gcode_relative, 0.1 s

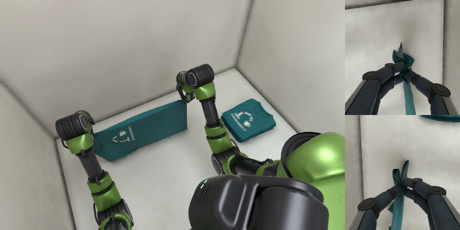R 636 -219 284, 11 1 -99, -97 -23 -10, 0, tips 0 -6 145, 12 7 146, -12 8 146. L 634 214 284, 10 1 -99, 96 -24 10, 0, tips 0 10 145, 12 -4 147, -12 -3 146. Base. Camera 41 99 1107, 53 -23 -82, -44 -90 -4

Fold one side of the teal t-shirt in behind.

T1 G91 G1 X-8.9 Y0.2 Z-8.7 A0.2 B-0.8 C0.0 S0.0
T2 G91 G1 X-8.8 Y0.0 Z-9.1 A0.0 B-0.6 C0.0 S0.1
